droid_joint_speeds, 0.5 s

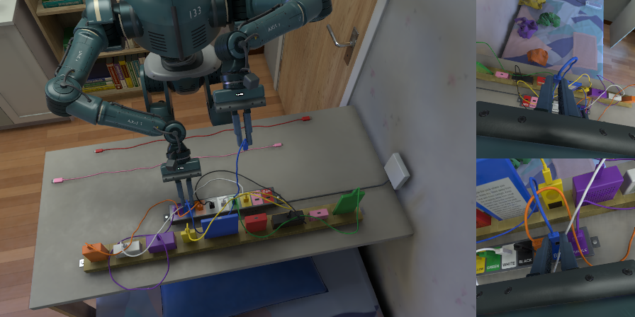R joints 93 21 -111 96 41 -65 95, 586 -53 75, 71 1 -70, 0 -100 0, 14. L joints 124 28 -102 89 80 -72 63, 604 112 366, 71 0 -71, 0 -100 0, 10. Torso joints 406. Base. Camera 1074 5 1052, -52 10 -85, 19 98 0

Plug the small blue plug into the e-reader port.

[-0.03, -0.01, -0.01, -0.02, -0.03, 0.01, 0.01, 1.00, 0.00, 0.00, 0.00, 0.00, 0.00, 0.00, 0.00, 1.00, 0.000, 0.000, 0.000, 0.000]
